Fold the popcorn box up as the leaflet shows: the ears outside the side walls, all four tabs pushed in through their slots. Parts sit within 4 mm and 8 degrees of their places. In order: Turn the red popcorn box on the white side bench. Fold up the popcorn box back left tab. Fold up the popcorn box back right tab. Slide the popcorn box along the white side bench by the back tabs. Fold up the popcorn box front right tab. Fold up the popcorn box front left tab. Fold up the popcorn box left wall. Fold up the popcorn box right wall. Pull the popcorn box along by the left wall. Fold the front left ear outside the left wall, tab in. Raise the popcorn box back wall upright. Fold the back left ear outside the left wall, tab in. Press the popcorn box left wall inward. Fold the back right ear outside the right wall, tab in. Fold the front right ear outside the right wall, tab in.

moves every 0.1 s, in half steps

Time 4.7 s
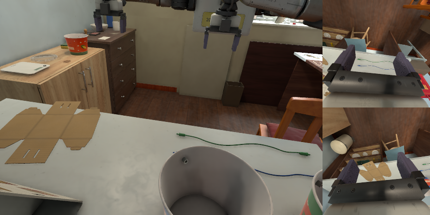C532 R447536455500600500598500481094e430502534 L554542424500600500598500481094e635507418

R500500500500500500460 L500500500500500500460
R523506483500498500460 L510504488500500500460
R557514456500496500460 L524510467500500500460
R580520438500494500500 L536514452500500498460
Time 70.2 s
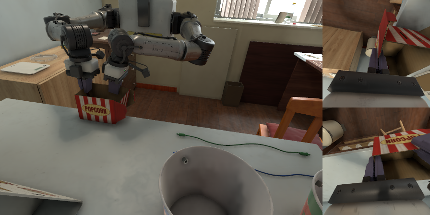C532 R434578398500600500598500482002e388537465 L458580401480598504481500402001e538547438

hold
hold
hold
hold
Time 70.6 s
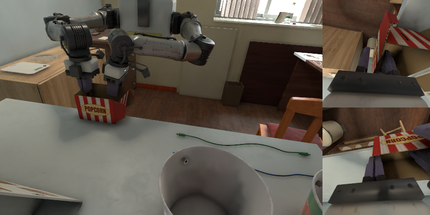C532 R434578398500600500598500481002e388537465 L458580401479598504481500402036e538547438

hold
hold
hold
L504480499500504498500
L512446498497512493500
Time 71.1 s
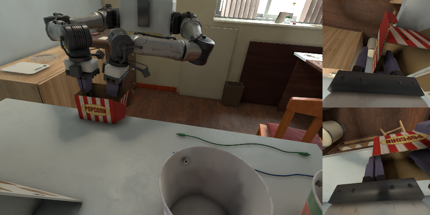C532 R434578398500600500598500481002e388537465 L458578402480598504480500402040e538546438

L527440491494520489500
L544468483494528489500
L555496481496532491500e529486501
L558504483497532493500e535488501
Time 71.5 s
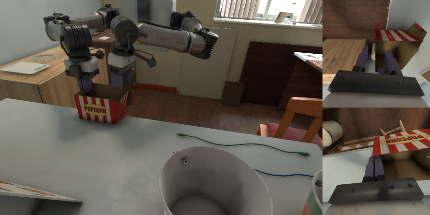C532 R434578398500600500598500481002e388537465 L467571399488599503461498408040e542540438

L557502481497532493500
L557502479494532491500
L553504482494530491500
L546510485497528493500
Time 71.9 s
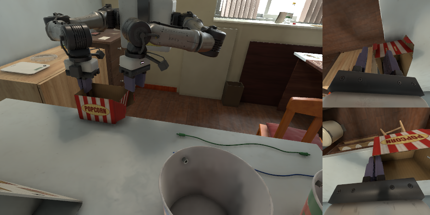C532 R434577398500600500598500481002e388537465 L478571395494600502442498418040e549538439

L531522490499518496500
L509536496500508498500
L490534500
L470516504
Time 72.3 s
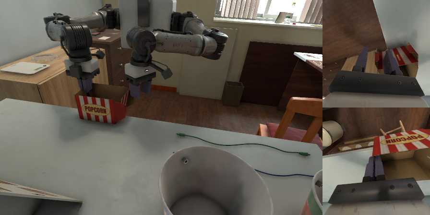C532 R434578398500600500598500481002e388537465 L482577393497600501433499426040e550541439

L462504503
L462500501
L472500493500498500500
L484500483500496500500
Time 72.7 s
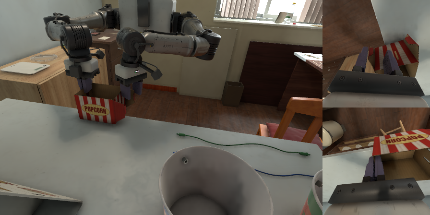C532 R434578398500600500598500481002e388537465 L475578393497600501433499426040e543541438

L494500477500488500500
L495500476500476500500
L494500479500466500500
L493500483500464500500e484490499
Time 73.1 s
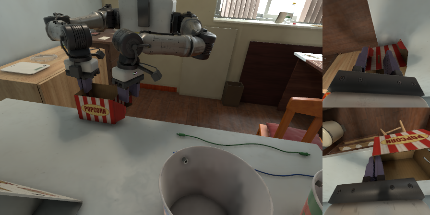C532 R434578398500600500598500481002e388537465 L474578389497600501444500417040e538541438

L492500489500464500500
L491500496500464500500
L492500500500464500500
L493500503500464500500
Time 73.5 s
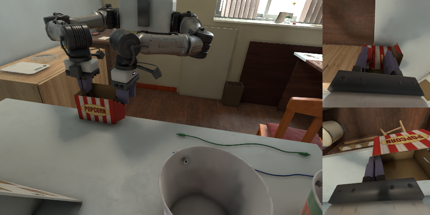C532 R434578398500600500598500481002e388537465 L472578387497600501469500405040e536540438

L495500505500468500500
L495500505502478500500
L494500503502488500500
hold
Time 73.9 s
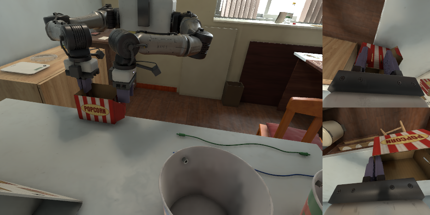C532 R434578398500600500598500481002e388537466 L471578387498600501489501401040e535540438

L506498501500502500500
L528498499500506502500
L549500491498512502500
L556502483498518500500
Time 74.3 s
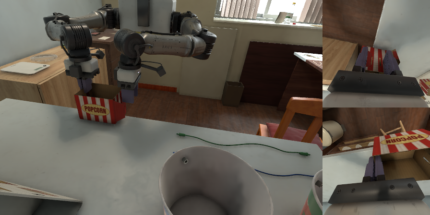C532 R434578398500600500598500482002e388537465 L476578387497600501485500401040e541541438

L538502464500520500500
L506500436500516500500
L481498432500512500500
L467500466
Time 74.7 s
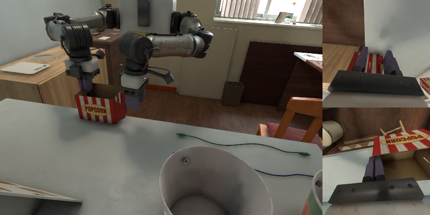C532 R434578398500600500598500481002e388537465 L480578375497600501473501404040e533539438

L467500500
L482500522
L495500527
L499500527e530500498
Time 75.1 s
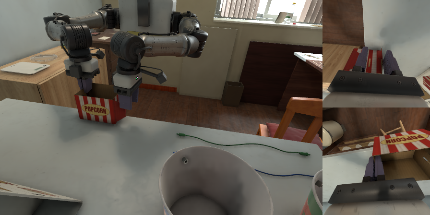C532 R434578398500600500598500482002e388537465 L475578378497600501473500404040e532539438

L495500525
L490500524
L490500520
L487500515
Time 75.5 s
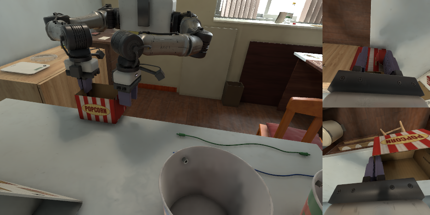C532 R434578398500600500598500482002e388537465 L474578383497600501473500404040e535540438

L485500509
L487500507
L489500504
L488500502
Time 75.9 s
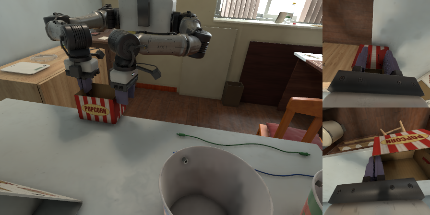C532 R434578398500600500598500481002e388537465 L471578385497600501473500404040e534540438

L490498502
hold
L502496500
L517492495
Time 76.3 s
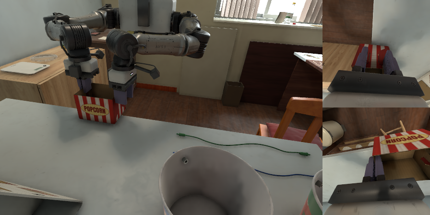C532 R434577398500600500598500481002e388537466 L470578385497600501473500404040e533540438

L531476492
L539448490
L531438494
L516464497
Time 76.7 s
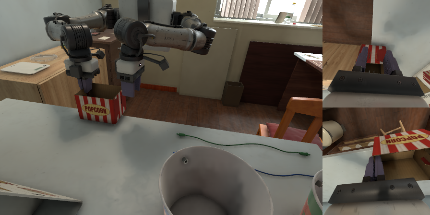C532 R434578398500600500598500481002e388537465 L478568383497600501473500404040e538535438

L502490500
hold
hold
R495500476 L520476508
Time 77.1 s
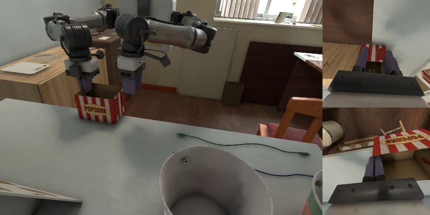C532 R434578398500600500598500481002e388537465 L478567383497600501473500404040e538535438

R491498453 L538452517
R491500445 L548442517e550472505
R493500451 L542448516e544470506
R494500471 L525468512e525482503
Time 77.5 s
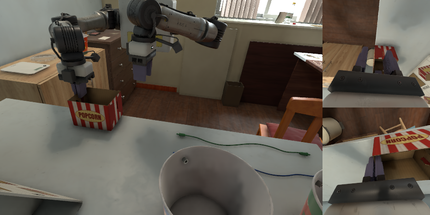C532 R432577387501600500598499481002e399536462 L487556387497600501473500404040e548530439

hold
hold
hold
R500500500500500500528
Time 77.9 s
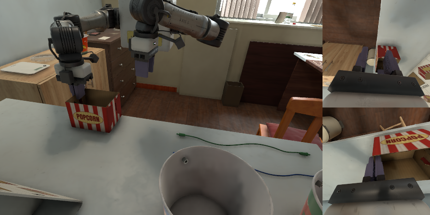C532 R432578386500600500598500481002e401535462 L487555388497600501473500404040e549529439

hold
hold
R498500500 L500500502
hold
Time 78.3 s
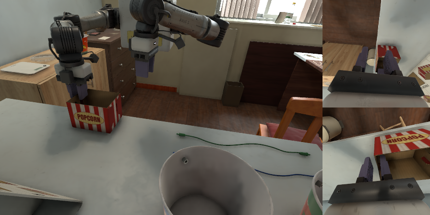C532 R432578386500600500598500482025e401535462 L487555388497600501473500404040e549529439

L500500500
R500496500
R500470500
R500444500
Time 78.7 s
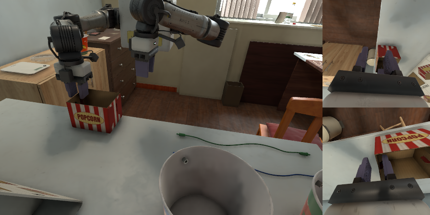C532 R432575386500600500598500481030e401534462 L487555388497600501473500404040e549529439

R496436503
R492440510
R486442521
R481446530
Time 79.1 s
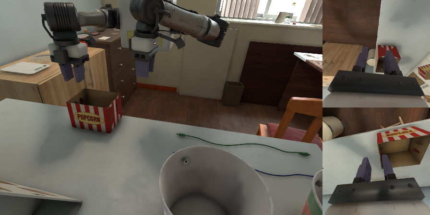C532 R430561388500600500598500482030e398527463 L487555388497600501473500404040e549529439

R474448536e447472520
R471454538
R481474526
R494494509
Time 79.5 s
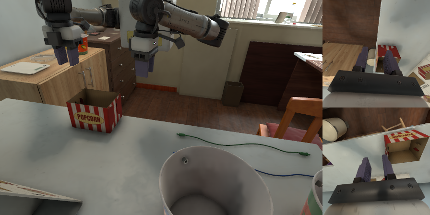C532 R425552396500600500598500481030e387523467 L487555388497600501473500404040e549529439

hold
hold
hold
hold
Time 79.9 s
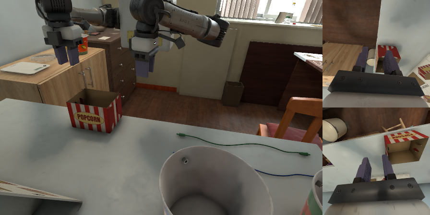C532 R425552396500600500598500481030e388523466 L487555388497600501473500404040e549529439

hold
hold
hold
hold
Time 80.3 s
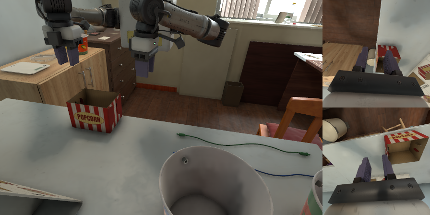C532 R425552396500600500598500481030e388523466 L487555388497600501473500404040e549529439

hold
hold
hold
hold
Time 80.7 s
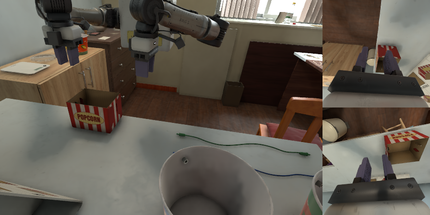C532 R425552396500600500598500481030e388523466 L487555388497600501473500404040e549529439

done
